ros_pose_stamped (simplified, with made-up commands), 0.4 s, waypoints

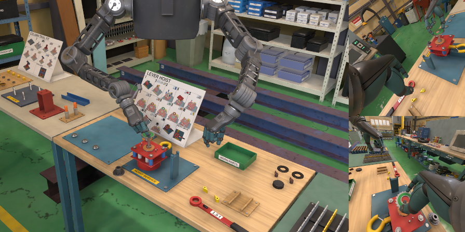R 502 -95 172, -6 49 -87, 99 12 0, 27, tips 14 19 125, 15 76 125, 6 45 62, -10 43 55. L 667 165 215, -1 0 -100, -32 95 1, 17, tips 15 -25 125, 15 -70 125, 6 -43 74, -10 -40 66. Base. Camera 1833 -68 947, -88 6 -46, 6 100 2
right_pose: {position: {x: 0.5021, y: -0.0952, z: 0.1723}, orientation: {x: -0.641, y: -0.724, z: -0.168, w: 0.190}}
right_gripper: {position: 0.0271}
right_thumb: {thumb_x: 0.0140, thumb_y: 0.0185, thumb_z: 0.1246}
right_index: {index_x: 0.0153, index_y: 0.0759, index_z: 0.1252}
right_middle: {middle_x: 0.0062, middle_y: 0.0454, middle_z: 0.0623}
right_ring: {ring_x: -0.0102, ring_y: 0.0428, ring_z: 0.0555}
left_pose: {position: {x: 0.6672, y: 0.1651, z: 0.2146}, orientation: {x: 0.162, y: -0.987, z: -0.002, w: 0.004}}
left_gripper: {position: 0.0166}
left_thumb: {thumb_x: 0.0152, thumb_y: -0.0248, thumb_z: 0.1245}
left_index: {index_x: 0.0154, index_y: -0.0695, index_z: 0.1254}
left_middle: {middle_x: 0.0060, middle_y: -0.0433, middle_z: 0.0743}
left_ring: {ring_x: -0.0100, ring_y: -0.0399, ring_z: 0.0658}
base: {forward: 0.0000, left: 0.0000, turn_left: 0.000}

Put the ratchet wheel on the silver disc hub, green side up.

right_pose: {position: {x: 0.5063, y: -0.0934, z: 0.1481}, orientation: {x: -0.649, y: -0.717, z: -0.134, w: 0.219}}
right_gripper: {position: 0.0119}
right_thumb: {thumb_x: 0.0160, thumb_y: 0.0378, thumb_z: 0.1204}
right_index: {index_x: 0.0171, index_y: 0.0567, index_z: 0.1211}
right_middle: {middle_x: 0.0063, middle_y: 0.0445, middle_z: 0.0629}
right_ring: {ring_x: -0.0102, ring_y: 0.0425, ring_z: 0.0558}
left_pose: {position: {x: 0.6673, y: 0.1650, z: 0.2146}, orientation: {x: 0.162, y: -0.987, z: -0.002, w: 0.003}}
left_thumb: {thumb_x: 0.0151, thumb_y: -0.0250, thumb_z: 0.1245}
left_index: {index_x: 0.0151, index_y: -0.0689, index_z: 0.1254}
left_middle: {middle_x: 0.0059, middle_y: -0.0435, middle_z: 0.0739}
left_ring: {ring_x: -0.0100, ring_y: -0.0400, ring_z: 0.0657}
base: {forward: 0.0000, left: 0.0001, turn_left: 0.000}
